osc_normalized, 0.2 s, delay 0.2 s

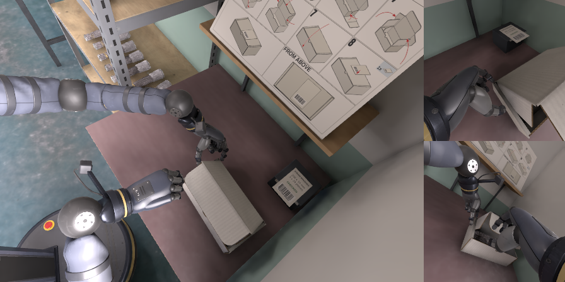R 505 10 946, 50 8 -86, 85 13 51, 11, tips 15 29 124, 15 66 125, 7 44 75, -10 40 66, -22 39 60. L 645 75 858, -16 -51 -85, -98 1 19, 45, tips 15 -5 124, 15 -87 125, 6 -44 74, -10 -40 66, -22 -39 59. Base. Camera 470 -164 1528, 26 40 -88, 93 -34 13

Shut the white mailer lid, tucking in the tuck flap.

[0.102, -0.030, 0.035, 0.008, 0.024, 0.039, 0.60, 0.000, -0.014, 0.000, -0.004, 0.013, 0.002, 0.000, 0.000, 0.000, 0.000, 0.000, 0.000, 0.000, 0.000, 0.000, 0.004, -0.024, 0.008, 0.000, 0.000, 0.032, 0.06, 0.000, 0.000, 0.000, 0.000, 0.000, 0.000, 0.000, 0.000, 0.000, 0.000, 0.000, 0.000, 0.000, 0.000, 0.000, 0.000, 0.000, 0.000]
